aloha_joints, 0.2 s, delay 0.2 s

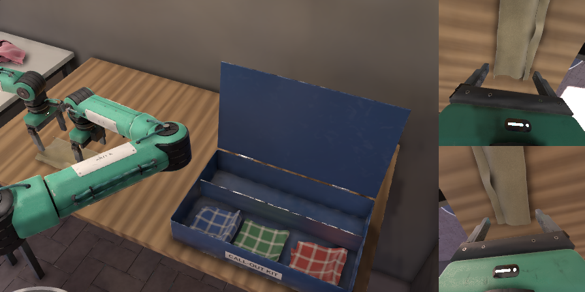R joints 88 32 -98 110 -94 78 -12, 519 -77 75, 0 7 -100, 100 1 0, 103. L joints 87 34 -96 111 85 -80 -13, 519 88 74, 0 -7 -100, -100 -1 0, 100. Torso joints 593. Base. Camera -190 -867 1041, 65 31 -69, 43 -90 1
[1.512, 0.590, -1.678, 1.929, 1.485, -1.388, -0.218, 0.91, 1.542, 0.560, -1.710, 1.918, -1.640, 1.364, -0.215, 0.93, 0.593, 0.000, 0.000, 0.000]

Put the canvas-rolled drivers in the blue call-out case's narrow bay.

[1.450, 0.578, -1.717, 1.889, 1.421, -1.299, -0.236, 0.91, 1.469, 0.550, -1.740, 1.880, -1.713, 1.286, -0.229, 0.93, 0.593, 0.000, 0.000, 0.000]
